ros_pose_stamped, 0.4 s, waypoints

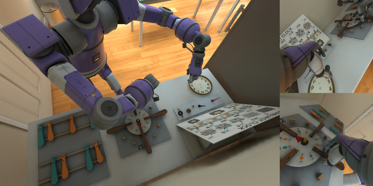R 325 -24 36, 0 0 -100, -45 -89 0, 27, tips 15 25 125, 24 67 125, 6 67 125, -10 42 59. L 476 317 119, 0 0 -100, -59 81 0, 21, tips 17 -21 107, 17 -72 108, 6 -43 74, -10 -40 66. Base. Camera 540 -245 785, -29 38 -88, 76 65 3
right_pose: {position: {x: 0.3247, y: -0.0244, z: 0.0357}, orientation: {x: -0.973, y: 0.230, z: 0.002, w: 0.001}}
right_gripper: {position: 0.0271}
right_thumb: {thumb_x: 0.0147, thumb_y: 0.0251, thumb_z: 0.1246}
right_index: {index_x: 0.0237, index_y: 0.0670, index_z: 0.1253}
right_middle: {middle_x: 0.0061, middle_y: 0.0673, middle_z: 0.1249}
right_ring: {ring_x: -0.0099, ring_y: 0.0417, ring_z: 0.0595}
left_pose: {position: {x: 0.4756, y: 0.3170, z: 0.1193}, orientation: {x: -0.307, y: 0.952, z: 0.002, w: 0.001}}
left_gripper: {position: 0.0214}
left_thumb: {thumb_x: 0.0169, thumb_y: -0.0214, thumb_z: 0.1066}
left_index: {index_x: 0.0168, index_y: -0.0722, index_z: 0.1079}
left_middle: {middle_x: 0.0063, middle_y: -0.0433, middle_z: 0.0738}
left_ring: {ring_x: -0.0101, ring_y: -0.0399, ring_z: 0.0659}
base: {forward: 0.0000, left: 0.0000, turn_left: 0.000}

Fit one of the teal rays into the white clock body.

right_pose: {position: {x: 0.3176, y: -0.0362, z: 0.0545}, orientation: {x: -0.964, y: 0.267, z: 0.002, w: 0.001}}
right_gripper: {position: 0.0281}
right_thumb: {thumb_x: 0.0148, thumb_y: 0.0244, thumb_z: 0.1246}
right_index: {index_x: 0.0236, index_y: 0.0679, index_z: 0.1253}
right_middle: {middle_x: 0.0061, middle_y: 0.0679, middle_z: 0.1248}
right_ring: {ring_x: -0.0099, ring_y: 0.0403, ring_z: 0.0661}
left_gripper: {position: 0.0217}
left_thumb: {thumb_x: 0.0170, thumb_y: -0.0207, thumb_z: 0.1066}
left_index: {index_x: 0.0168, index_y: -0.0723, index_z: 0.1078}
left_middle: {middle_x: 0.0063, middle_y: -0.0435, middle_z: 0.0733}
left_ring: {ring_x: -0.0100, ring_y: -0.0399, ring_z: 0.0660}
base: {forward: 0.0001, left: 0.0000, turn_left: 0.000}
